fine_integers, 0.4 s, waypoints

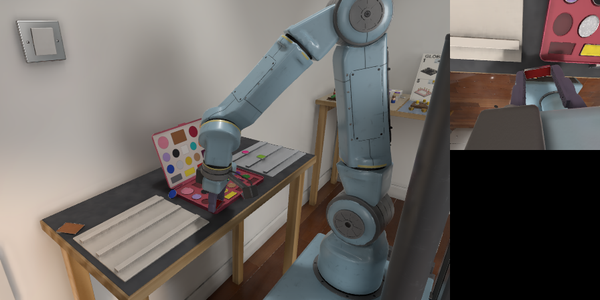R 338 180 48, 14 0 -99, 27 -96 4, 39. Camera -72 631 441, 59 -71 -38, -77 -63 -1
33794,17958,4790,30877,4330,2160,3946

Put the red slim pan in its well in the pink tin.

36603,6846,5717,31378,1186,513,3687
